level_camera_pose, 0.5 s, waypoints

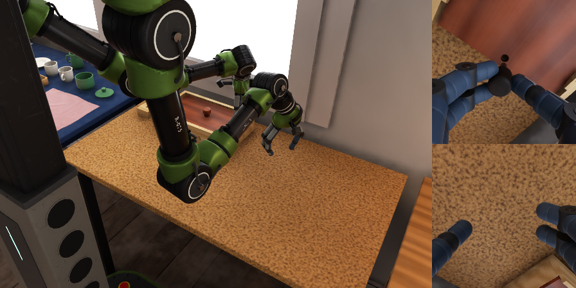R 203 711 933, -5 100 1, -95 -5 -31, 59, tips 0 -39 146, 12 37 146, -12 37 146. L 87 729 1169, -1 100 -5, 6 5 100, 11, tips 0 14 145, 12 -14 146, -12 -15 146. Base. Camera 863, 0 60 80, 100 0 0
R551678483495600501405495469059t500500500i500500500m500500500 L522682542499600495506505600011t500500500i500500500m500500500 B500500500

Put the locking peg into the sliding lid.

L521688543499600493506507600000t500489495i500510496m500509496
